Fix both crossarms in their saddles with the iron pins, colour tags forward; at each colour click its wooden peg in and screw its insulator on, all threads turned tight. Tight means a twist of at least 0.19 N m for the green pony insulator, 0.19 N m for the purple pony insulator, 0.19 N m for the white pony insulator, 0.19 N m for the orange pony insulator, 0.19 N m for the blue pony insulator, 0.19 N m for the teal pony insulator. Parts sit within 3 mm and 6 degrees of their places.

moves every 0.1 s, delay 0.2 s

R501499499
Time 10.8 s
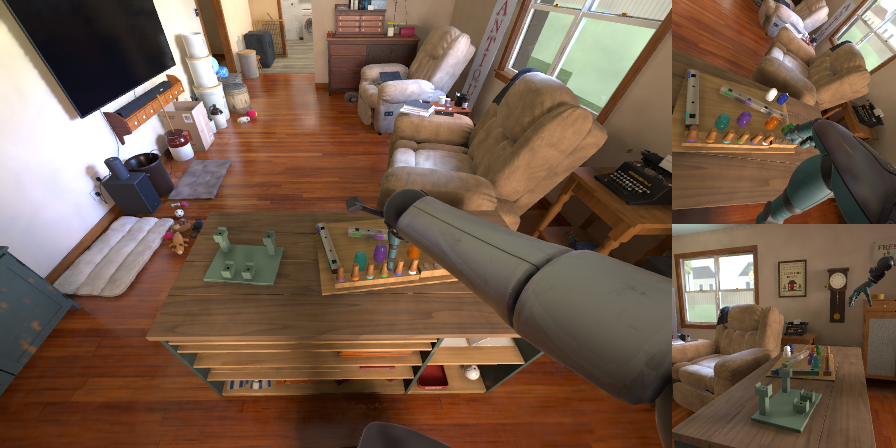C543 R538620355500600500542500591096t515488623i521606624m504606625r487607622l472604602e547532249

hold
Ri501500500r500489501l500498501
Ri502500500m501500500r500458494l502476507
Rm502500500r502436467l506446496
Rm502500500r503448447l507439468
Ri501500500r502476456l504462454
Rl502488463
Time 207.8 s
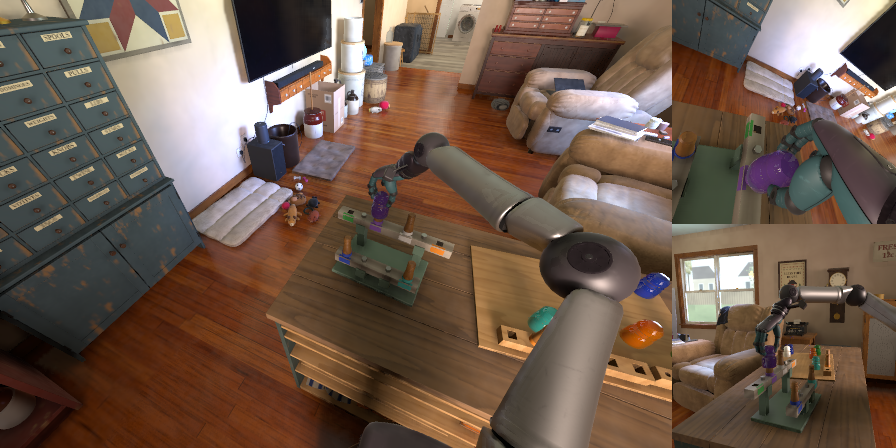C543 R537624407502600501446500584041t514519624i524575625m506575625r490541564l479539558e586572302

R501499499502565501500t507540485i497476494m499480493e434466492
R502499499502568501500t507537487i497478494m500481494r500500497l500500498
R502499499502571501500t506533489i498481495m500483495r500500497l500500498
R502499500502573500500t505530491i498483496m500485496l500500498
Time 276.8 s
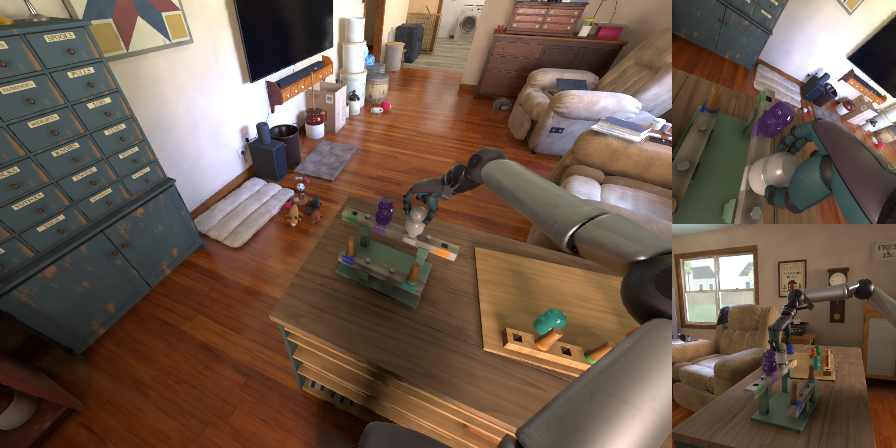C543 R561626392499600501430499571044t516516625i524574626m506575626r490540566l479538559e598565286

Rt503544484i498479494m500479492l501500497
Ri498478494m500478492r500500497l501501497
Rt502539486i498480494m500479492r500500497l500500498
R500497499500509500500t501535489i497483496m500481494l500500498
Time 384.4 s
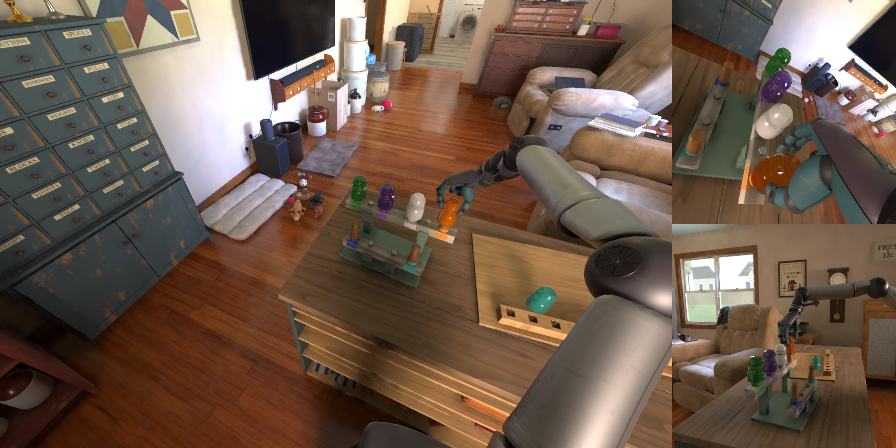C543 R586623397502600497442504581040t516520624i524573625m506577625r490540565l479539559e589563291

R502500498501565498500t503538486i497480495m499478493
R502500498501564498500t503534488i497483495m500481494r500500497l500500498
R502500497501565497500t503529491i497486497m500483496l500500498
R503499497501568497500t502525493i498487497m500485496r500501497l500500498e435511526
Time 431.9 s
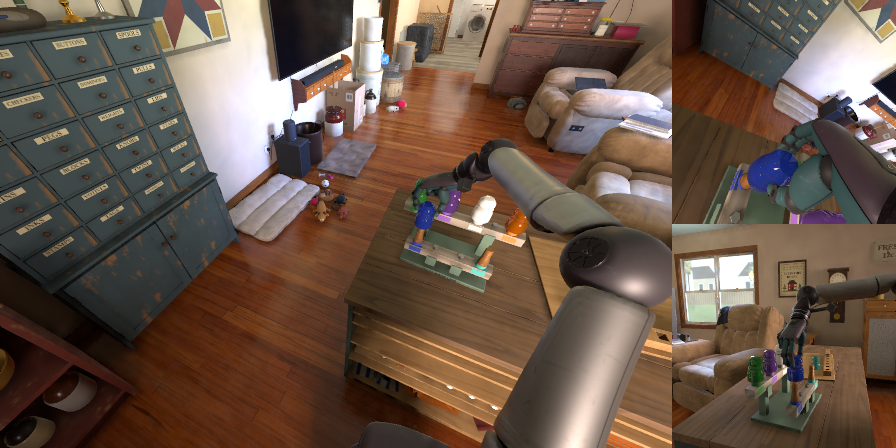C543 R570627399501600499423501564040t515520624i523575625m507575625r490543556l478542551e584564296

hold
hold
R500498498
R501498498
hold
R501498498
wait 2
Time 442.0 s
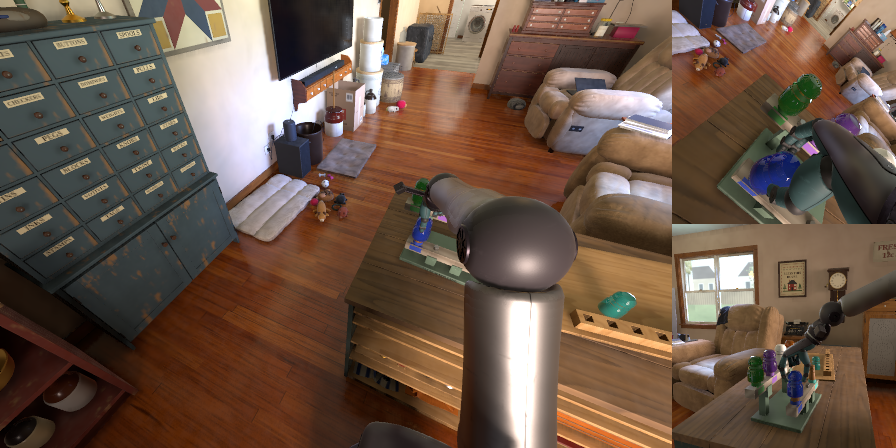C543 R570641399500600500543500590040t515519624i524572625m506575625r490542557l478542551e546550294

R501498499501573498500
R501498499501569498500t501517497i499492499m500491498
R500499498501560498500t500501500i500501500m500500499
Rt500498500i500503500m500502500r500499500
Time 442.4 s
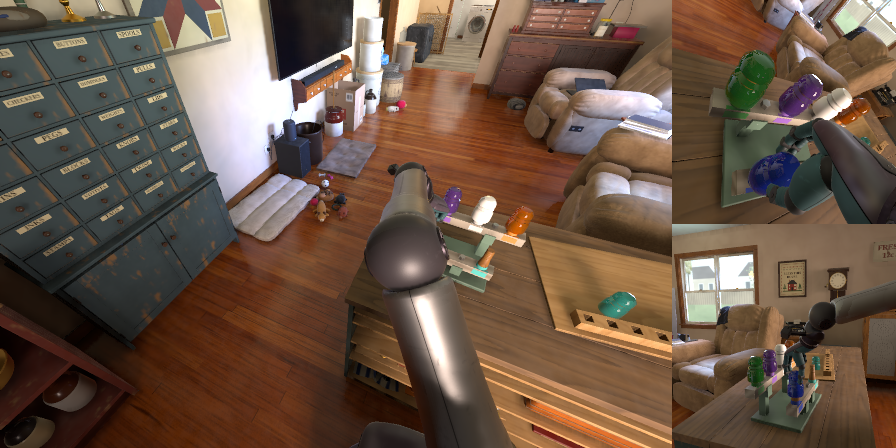C543 R571641399501600500594500534040t515518624i524572625m506574625r490543556l478542551e523563303

R499499497500505500500t501496500i500504500m500504500
R500499498499473500500m500503500
R500499498499449501500
R500499498499435500500m500500499
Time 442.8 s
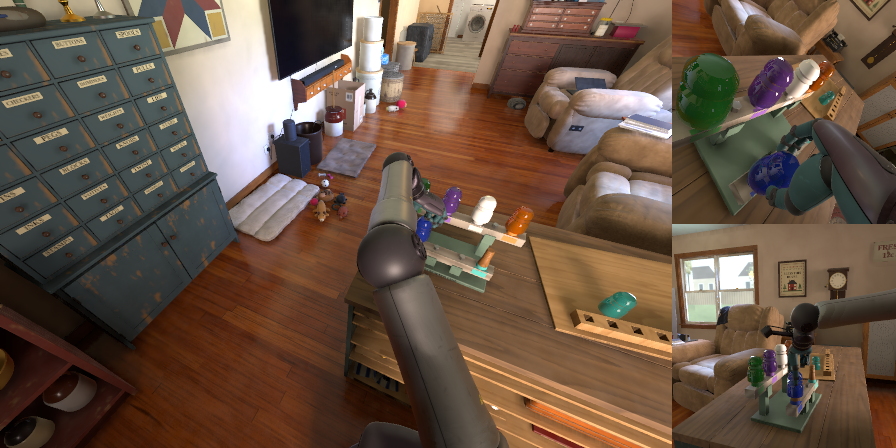C543 R571641399502600500600498499047t515515624i524576626m506578626r490542556l478542551e521576311

R500500498499429500500m500499500
R499500498499429500500t500501500i500502500r500498503l501498502
R499500498500434500500r500499506l500499503
R499498499501438500500r500499505l501498506
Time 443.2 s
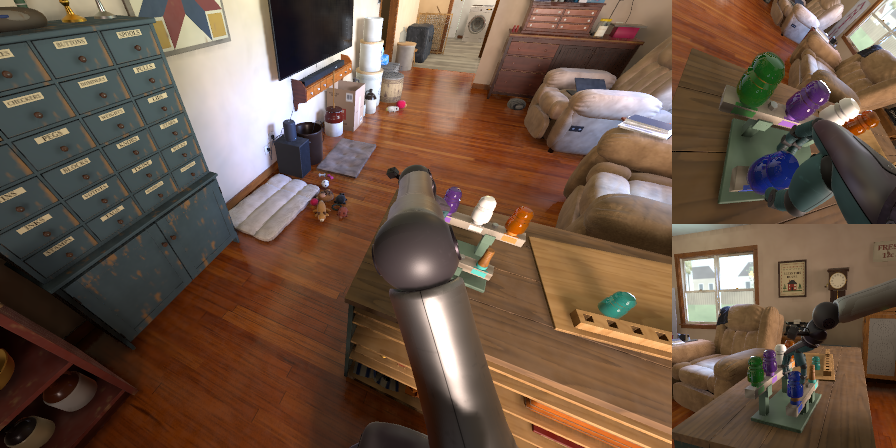C543 R571641399501600499577500564049t515514624i524577626m506578625r490542556l478542551e525560301

R499497499501441500500
R500495500501443500500r500500502l500500503
R500495500501441501500r500500502l500500502
R501495500501436502500r500500502l500500502
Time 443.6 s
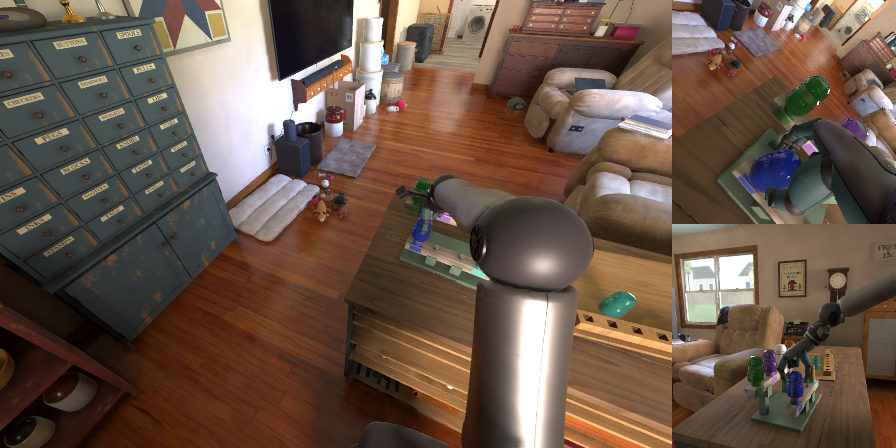C543 R570642398502600498517502598049t515515624i524578626m506578626r490540562l479539557e550550294

R502494500501434502500t500505500i499494500m500494500r500500503l501499502
R503494500501440502500t500501500r500500503
R503494500501457502500i500494500m500494500
R502496499501488502500t499513498i500495499m500494498r499500500
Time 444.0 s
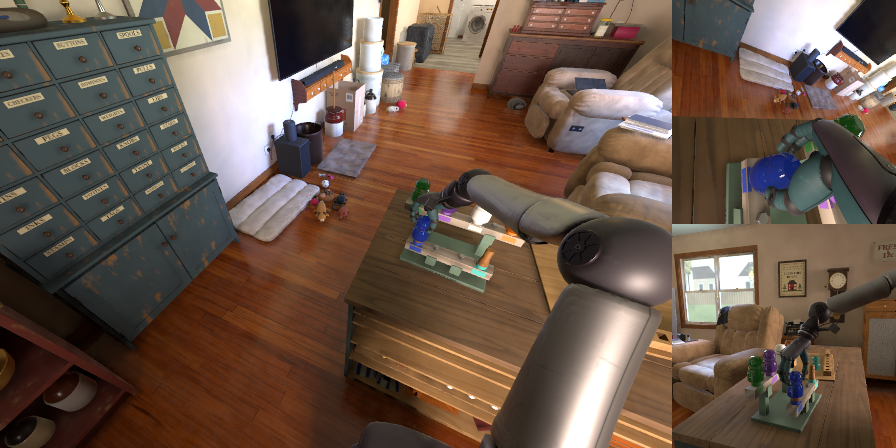C543 R570641399503600499450503586045t516516624i524575626m506576626r490540565l479539559e578557294

R502497499501520501500t500531492i499488497m500488495r500500497l500500498
R501499498501547500500t502545484i498480494m499480492l501500497
R500499498501561500500t504542485m499479492r500500497
R501499498502563500500i497479494m499477492r500500497l501501497
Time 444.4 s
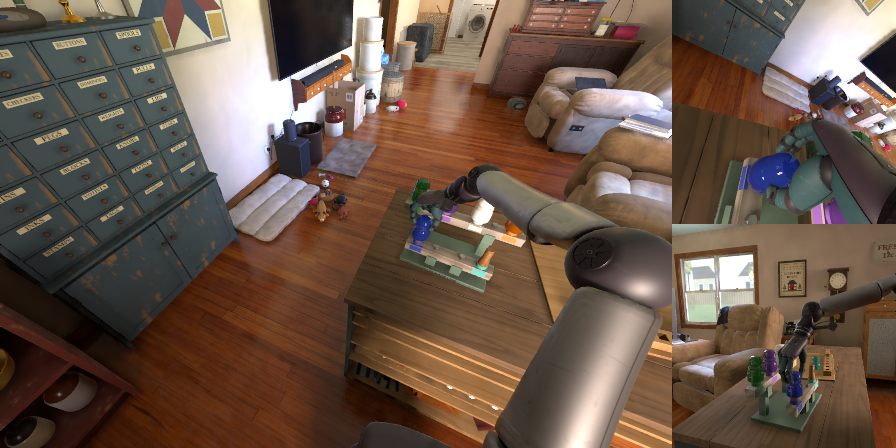C543 R570641399502600499441502580040t514518624i524572625m507575626r490540564l479539558e585563295

R502499499502561500500t505537488i497481495m499479493r500500497
R502499499502558500500t505532490i497484496m499482494r500500497l500500498
R502499499502557499500t505528493i498486497m499484495r500500497l500500498e403503511
R502499498502558499500t504523494i498488497m500487496l500500498
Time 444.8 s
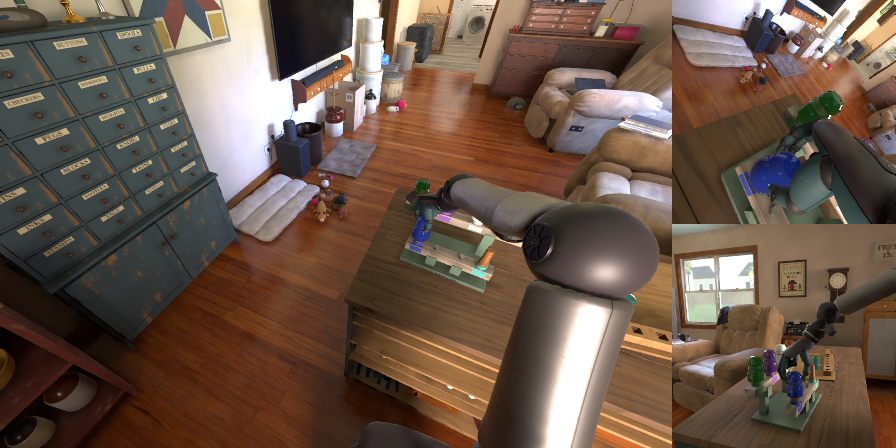C543 R570641399501600499506501600039t514519624i524572625m506575625r490540561l479540555e564551292

R502498498501563498500t503521496i499489498r500501497l500501498
R502498498501568498500t502520496m500488497l500501498
R501498499501572498500t501521496
R500498499501572498500t501516497i499492498m500491498
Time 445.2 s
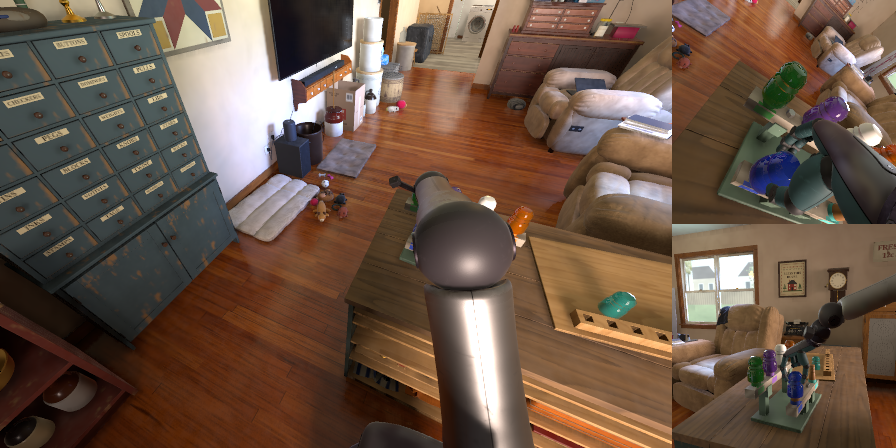C543 R571641399500600499567500574040t517518624i524573626m506575625r490540558l479540553e535554297

R499498499501564498500t500505499i499498499m500498499r500500501l500500501
R499498498501548498500t501499500i500502500m500502500
R499498498501517499500t501497500i500504500m500504500
R500498498500486500500t501496500i500505500m500504500
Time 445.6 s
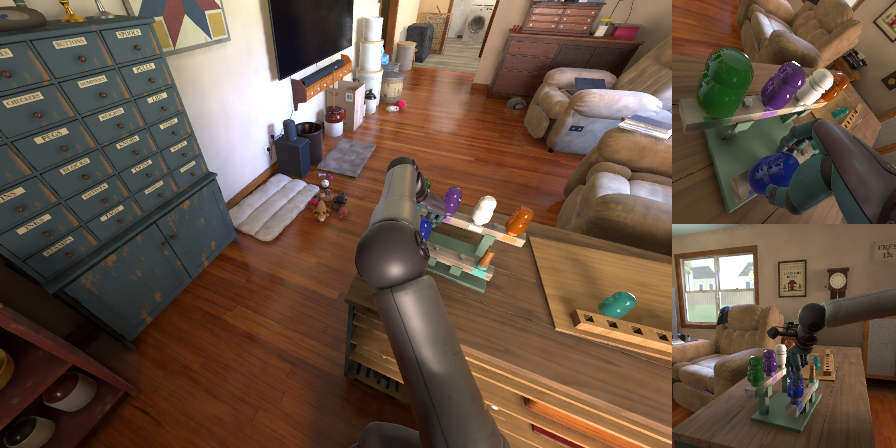C543 R571641399501600500600499506042t516517624i524573625m506575626r491541557l478540552e521572308

R500499498499457501500
R500499498499440500500m500501500r500500502l500500502
R500500498499431500500t499500500m500499499l500500503
R499500498499428500500t499501500r499501504l500499503
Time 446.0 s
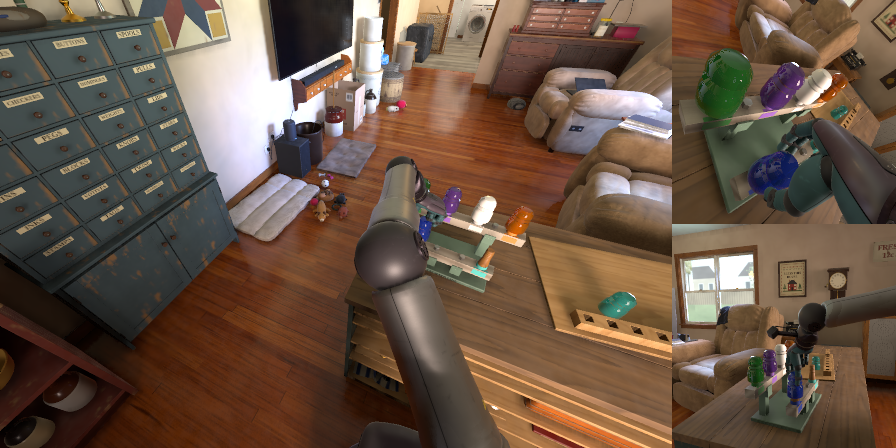C543 R571641399501600500598499522051t516513624i524578625m506579626r491541558l478540553e520572308

R499500498500432500500t499502500r500500504l500500503
R499498499500437500500r500500504
R499497499501440500500r500500502l500500502
R500496500501442500500r500500502
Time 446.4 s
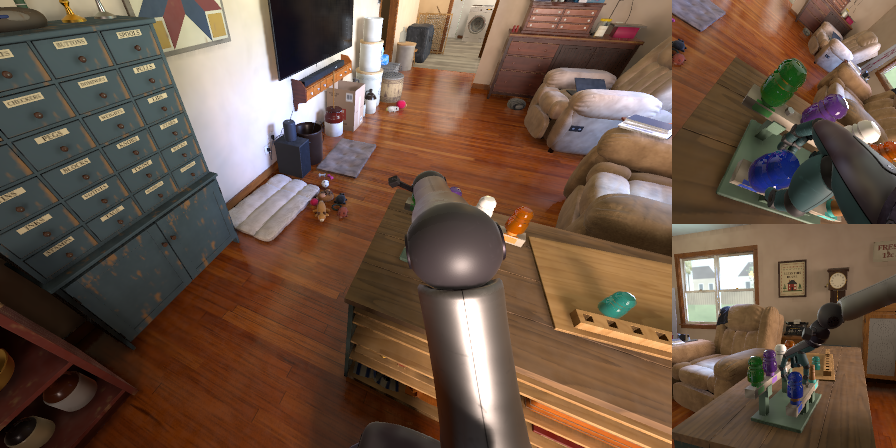C543 R571642399501600498554501584049t516514624i524578625m506578625r490541563l478540557e533555298

R501495499501442500500r500500502
R500494500501438501500l501500501
R501494500501434502500t500505500i500495500m500496500l501499502
R502494500501437502500m500495500
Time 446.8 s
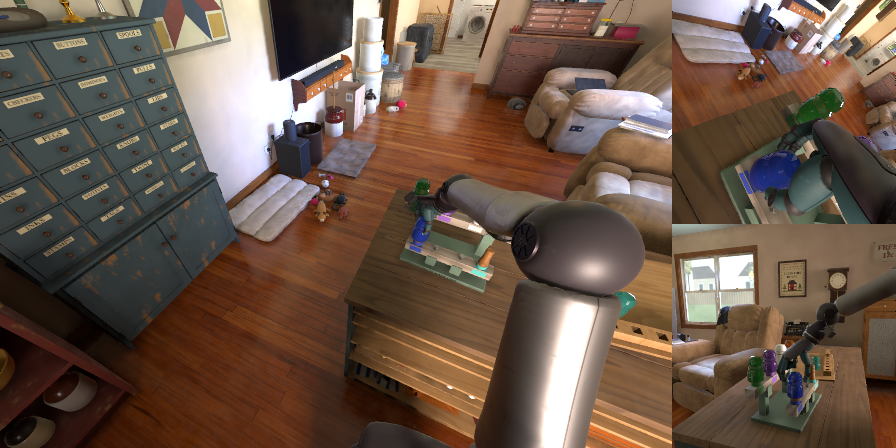C543 R570642399503600498492503600049t515515624i524578625m506578625r490541565l478540558e561551293

R504495500501446503500t499500500i500495500r500499500
R503496499501463502500t499500500i499500500m500499500
Rt499516497i499493499m500493498r500500499l500500499
Rt501534491i498485497m499486496r500500497l500500497
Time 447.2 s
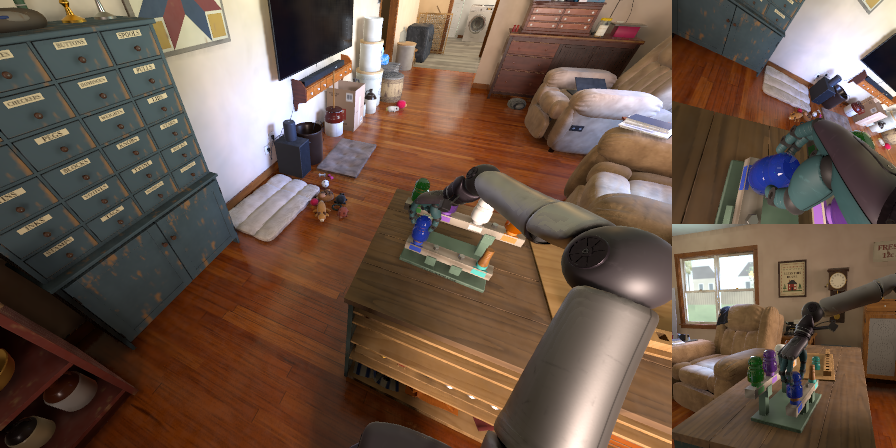C543 R570641399503600499431502573044t516516625i524574625m506576625r490540566l479539560e584563296

Rt503546483i498477494m499479492l501500497
Rt503544483r500500497
Rt503543484i497477493m500477492r500500497l501501497
R500498499500506500500t502538487i497479494m500479493
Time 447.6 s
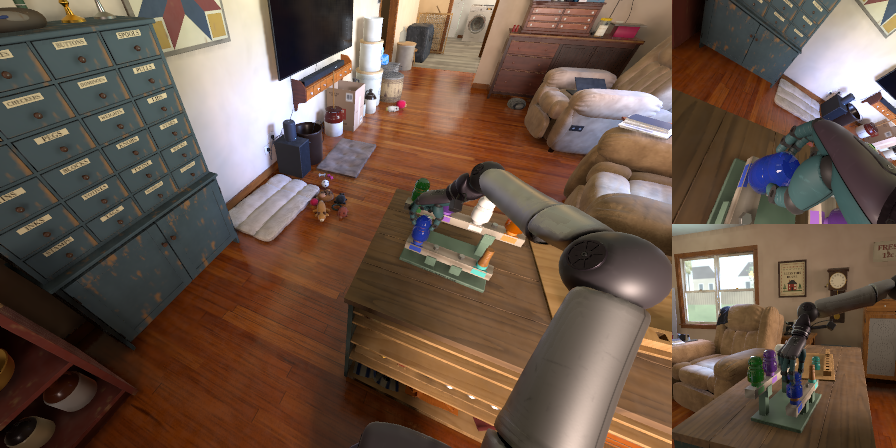C543 R570641399502600500424501565040t516519624i524573625m505575625r490540563l479539557e587567298

R500498499501519500500t502534489i497481495m500481494r500500497
R500499499501536500500t501530491i498485496m500484495r500500497l500500498
R500500499501553500500t502525493i498487497m500486496l500500498
R500500498501562500500t502522495i498488498m500488497r499501497l500500498
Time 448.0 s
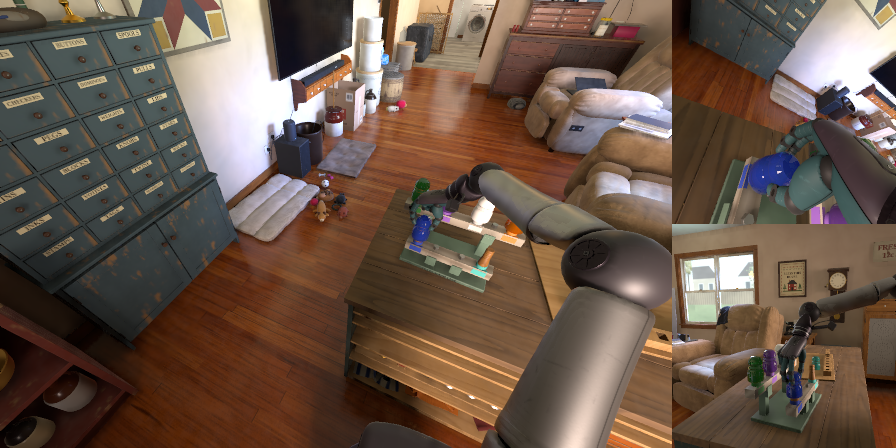C543 R570641399502600500431501573040t515519624i524573625m506575625r491540560l479540554e586566297

R501500498502563500500i498489498l500501498
R502500498502560500500
R502500498502558500500
R502500498501557499500t503527494i498486497m500486496r500502499l500501499
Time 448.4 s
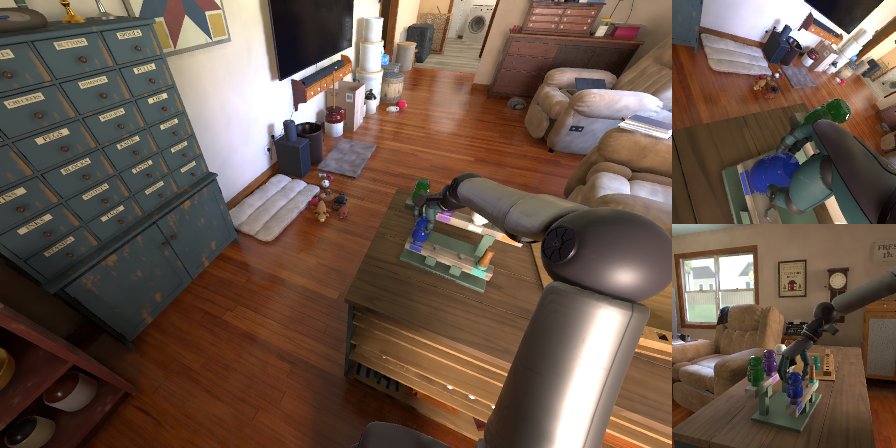C543 R570641399502600499491501600041t515518624i524573626m506575625r490541557l479540552e570553293

R502500498501559499500t503530492i498484496m500484495
R502500498501563499500t503531491m500483495
R502499498501569498500
R501499498501572498500m500484495
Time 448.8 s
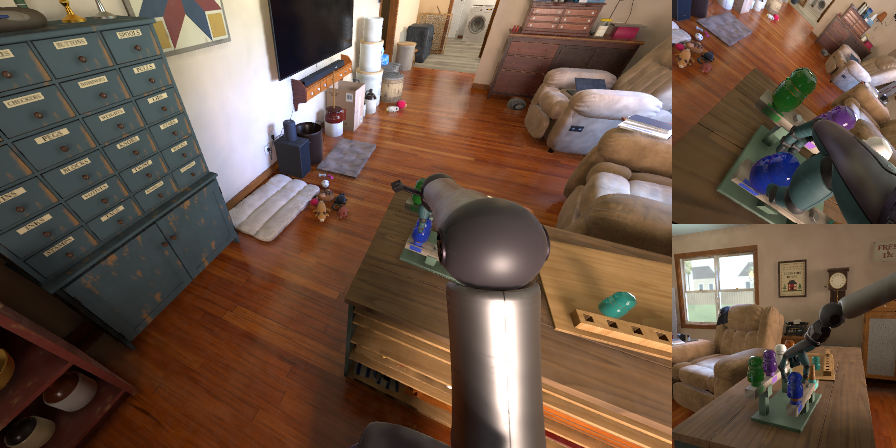C543 R571642399500600500553500584040t516519624i525573625m506575625r490542556l478542551e541552295

R500499498501571498500t501520496i498490498m500489497
R500499498501563498500t500505500i499498500m500498500
R499500498500546499500t500499500i500502500m500502500
R499500498500514499500t500497500i500504500m500504500
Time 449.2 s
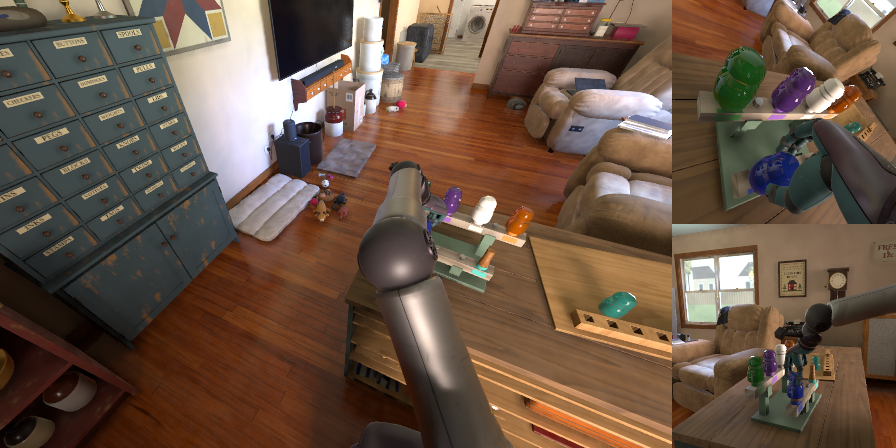C543 R571641399501600500598499521041t516518624i525573626m506575626r490543556l478542551e521567305

R500500498499483500500t501497500i500504500
R500499498499455500500
R500499498499439500500i500502500m500500499r500499502l500499501
R500500498499430500500t499500500m500499500r500497503
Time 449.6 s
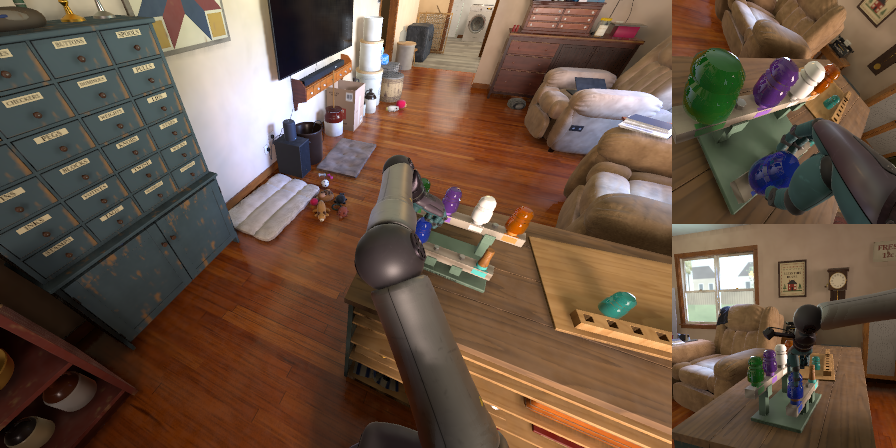C543 R571642399502600500600498507048t516515625i525577626m506579626r490543556l478542551e521575310

R499500498499428500500i499501500r500498506l501498505
R499500498500432500500r500499504l501499504
R499498499500437500500t500501500i499500500r500500503
R499497499501441500500r500500502l500500502
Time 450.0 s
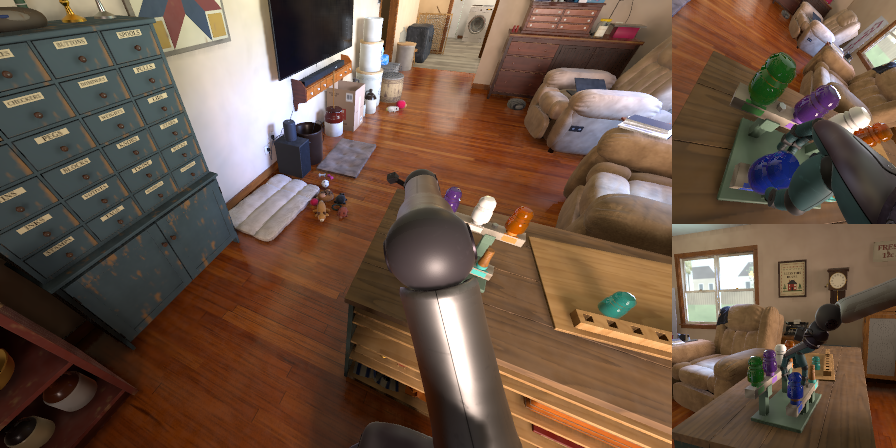C543 R571642399501600498567500574049t515514625i524579626m506578626r490540560l478540554e528558300

R500495499501442500500r500500502
R500495500501442501500r500500502l500500502
R501494500501438501500r500500502
R501494500501434502500t500505500i500494500m500494500r500500503l501499503
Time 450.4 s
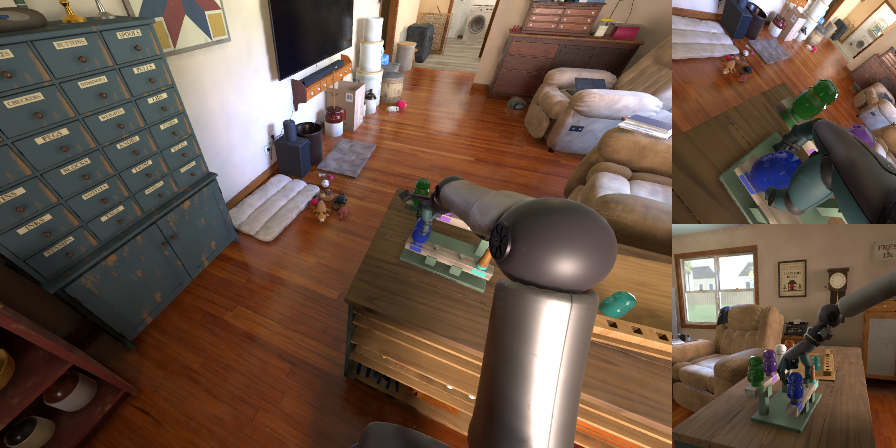C543 R570643399503600498506502600049t515515625i524579626m506578626r490540563l478540557e555550294

R503494500501438502500
R503495500501449502500t499500500i500494500m500494500
R503496499501479502500t499508498i500496499m500495498
R502497499501510501500t500526494i499489498m500488496r500500497l500501498e494492496
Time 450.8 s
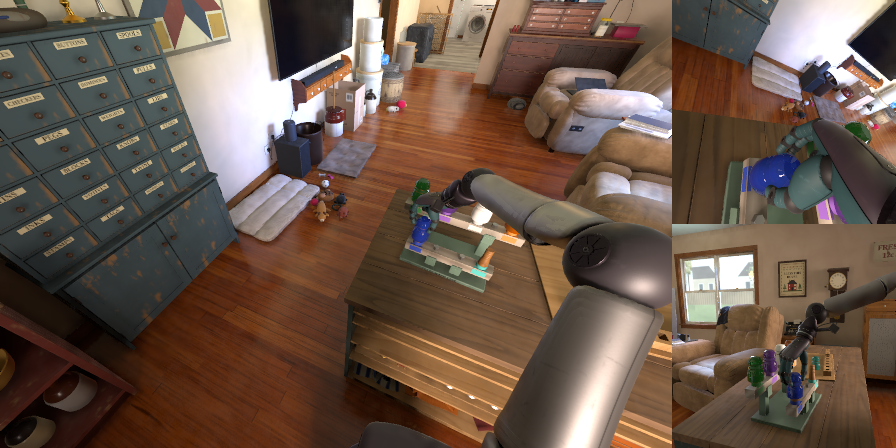C543 R570642399503600499440502580043t516516625i524574626m506575626r490540566l479539559e582560294

R501498498501540501500t502541486i498483495m499481492l500500497
R500499498501558500500t503541485i498481494m499479491r500500497l501500497
R501499498502563500500t504539486i498480494m499477491r500500497l501500497
R502499499502561499500t504536488i498482495m500478492r500500497
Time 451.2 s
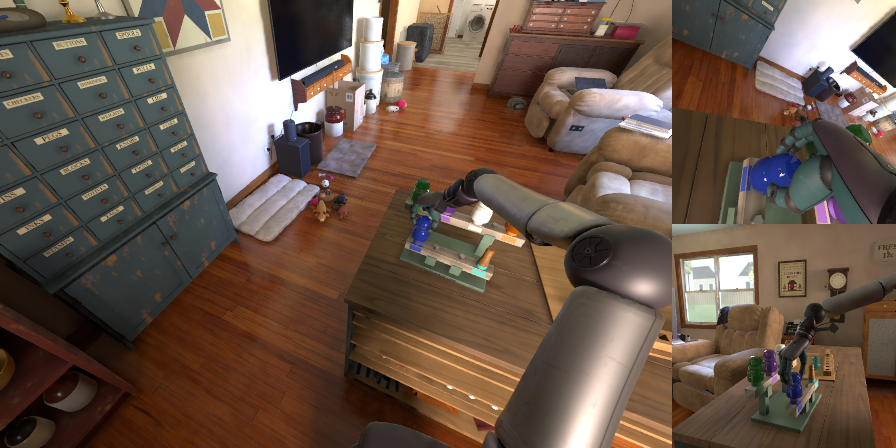C543 R570642399502600499450502587039t515520624i524572625m506575626r490540564l479539557e583561294

R503498499502557500500t503531490i498485496m500481494r500500497l500500498
R503498499502556500500t503528492i498487497m501483495r500500497l500500498
R503498498502556500500t502523494i498489498m500485496l500501498
R503498498501561499500t501520496i498491498m500487497r500501497l500501498
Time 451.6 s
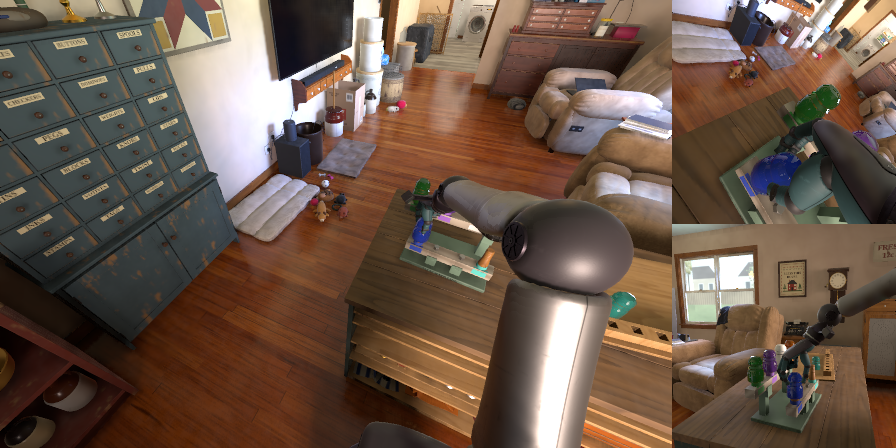C543 R570643399501600499516501599038t515520624i525571625m505575626r490540560l479539555e559551293

R503498498501566498500t501517496i498491498m500488497l500501498
R503498499501571498500t500515497i498492498
R502498499502573498500t500515497m500489497
R501498498502567498500t500507499i499497499m500495499
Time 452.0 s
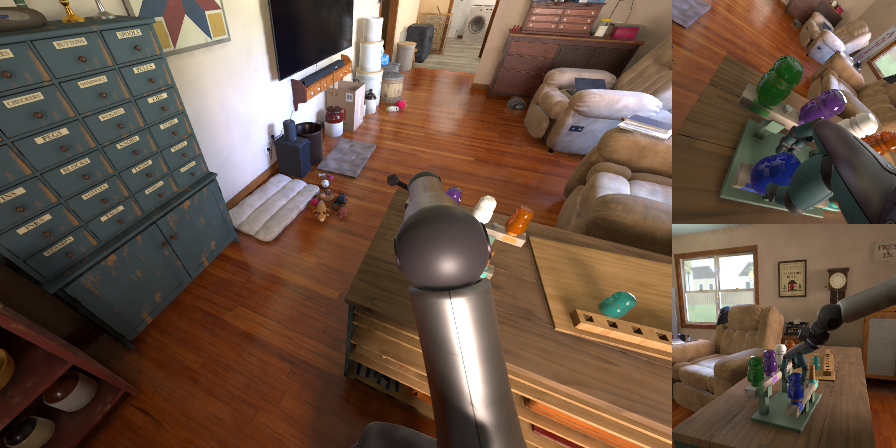C543 R571643399500600499575500566040t517519624i525572625m506575626r490541557l479540552e531556298

R500498498502557498500t500501500i500501500m500501500l500500501
R500498498501530499500t501499500i500503500m500503500
R500499498500499500500t501497500i500505500m500505500
R501499498499468501500t500496500i500506500m500505499r500500502l500500502
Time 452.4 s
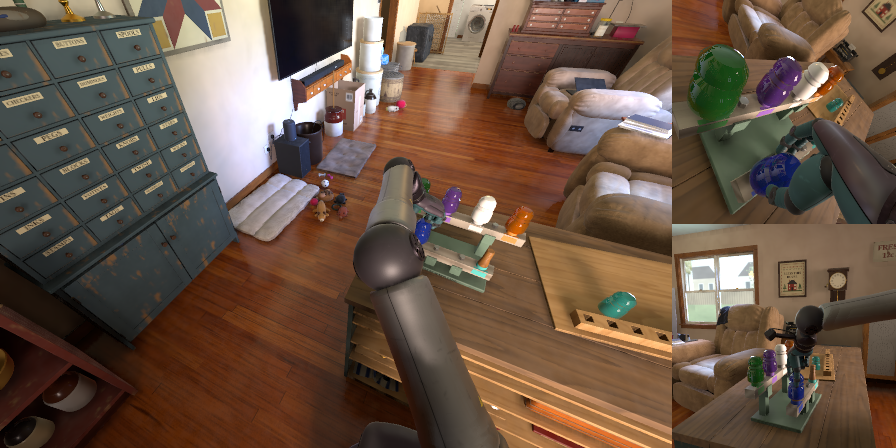C543 R571642399502600500600498499043t515517624i524573625m506576626r490541557l478540552e520574309

R500499498498446500500t499497500m500502499r500501504
R501499498499433500500t499500500m500499499r500500505l501499505
R500500498499428500500i499500500m500498500
R500500498500430500500l500500503
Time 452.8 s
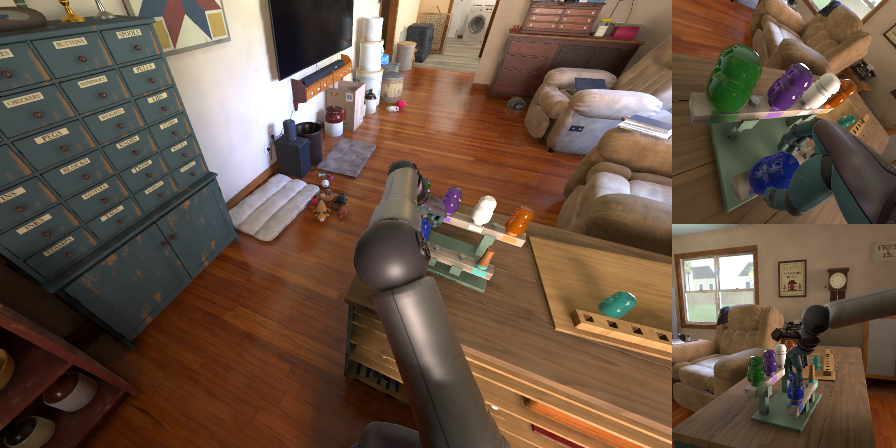C543 R571642399502600500595499532051t516514624i525579625m506581625r490541560l478540554e520570307

R499499498500435500500r500500502l500500502
R499497499501440500500l500500502
R500496499501442500500r499500502
R500495500501444500500r499500502
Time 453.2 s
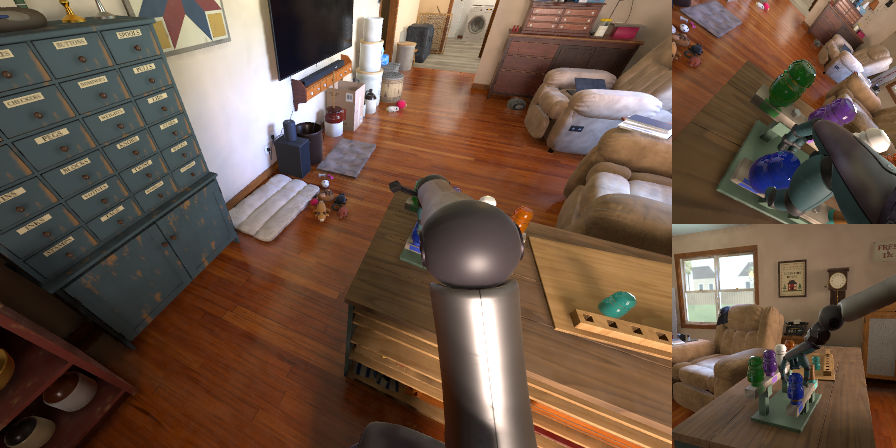C543 R571644399501600498545501589049t515515624i524578625m506579625r491541563l479540558e537554297

R500494500501442501500
R500494500501437501500
R502494500501435502500i500495500m500495500
R504494500501440502500
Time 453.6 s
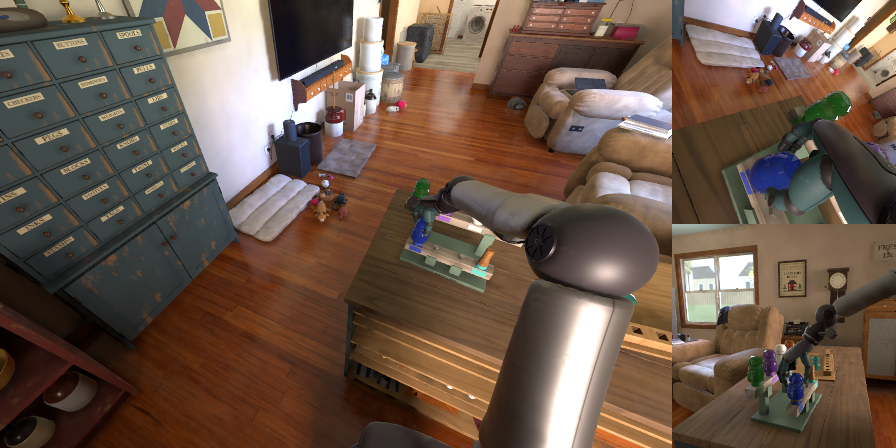C543 R570644399503600498483503598049t516515624i524578625m506579625r490541565l479539559e566552293

R504495500501454502500m500495500
R503496499501472502500i500496500m500495500
Rt500515498i499494499m500493498r500500499l500500499
Rt502533492i499486497m499487495r500500497l500500497
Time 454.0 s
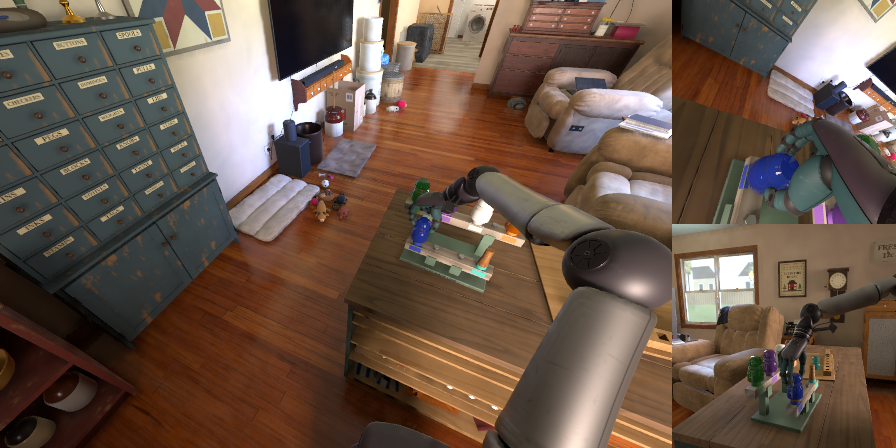C543 R570643399503600500428502569046t516514625i524574625m506575626r490541566l479539559e586565296

Rt504546484i498479494m499480492l501500497
Rt503544484m499480492r500500497
R500498499500502500500i497477494m500478492r500500497l501501498
R500498499500513500500t502539486i497479494m500479492l501501498
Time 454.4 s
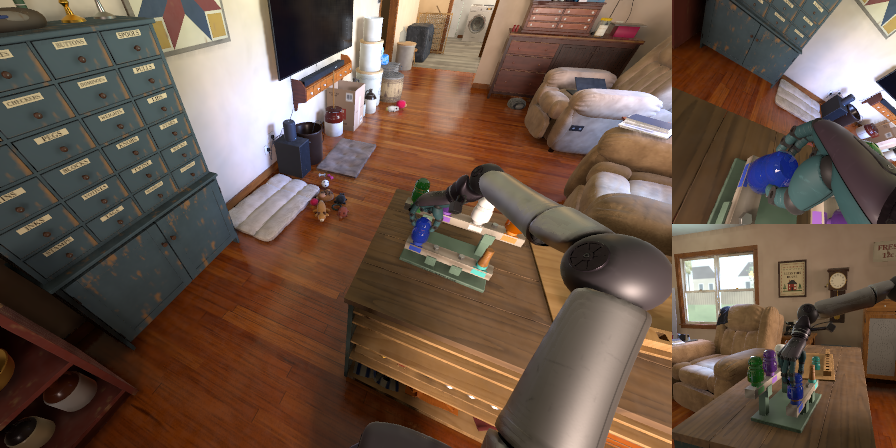C543 R570642399502600500423501564040t516518624i524573625m506573625r490541563l479539557e588568298

R500498499500527500500t502535489i497481495m500481494r500500497l500500498
R499499499501545500500t502530492i498484496m500484495r500501497l500500498
R500500498501559499500t502525494i498486497m501486496l500500498
R500500498501563499500t501522495i499488497m501488496r500501497l500501498
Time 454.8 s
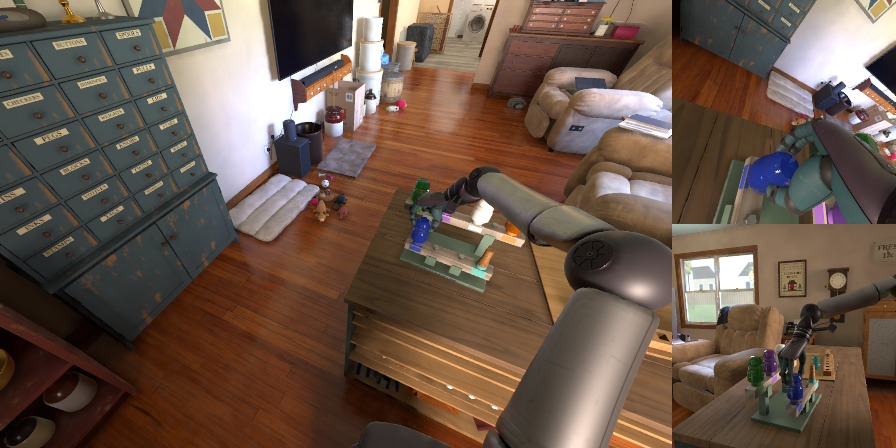C543 R570642399501600500436501577040t515518624i524573625m505574625r490541560l479540554e587565296

R501500498502561500500t502520496i498489498m500489497l500501498
R501500498502557500500t502519497r500501498
R502499498502556500500t503521495i498488497m500487496l500501499e402497509
R501499498501556499500t503526494i498486497m500485496r500501499
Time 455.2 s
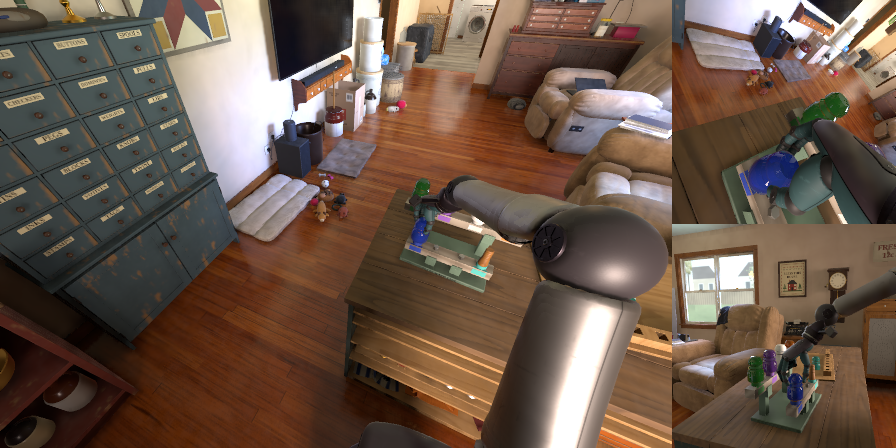C543 R570643399501600499499501600041t514518624i524573625m506574626r490542557l478541552e567552293

R501499499501560499500t504529493i498484496m500484495
R500499499501566498500t504532491i498483496m500483494
R500498499501570498500
R499498499501573498500t503531492m500484495
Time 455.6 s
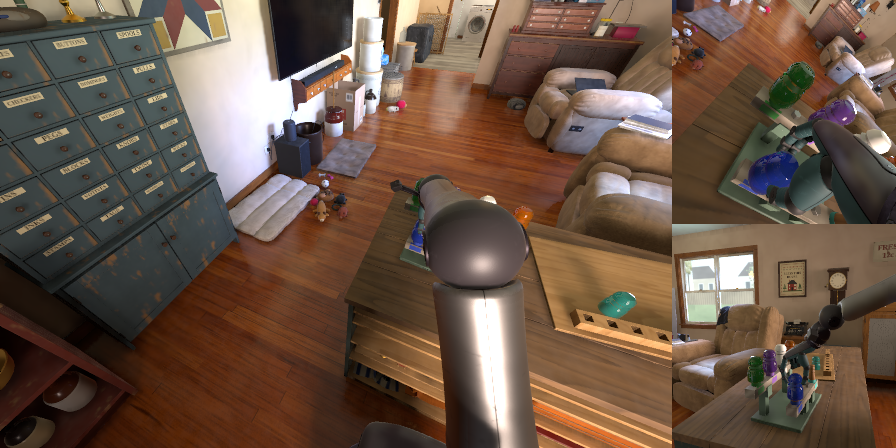C543 R571643399500600500559500580041t515518624i524573625m506574625r490543556l478542551e537553297

R499498499501568498500t501515498i498492499m500492498
R498499498501559498500t500499500i500501500m499500500
R499499497500534498500t501498500i500503500m500502500
R499499497499502499500t501496500i500504500m500504500
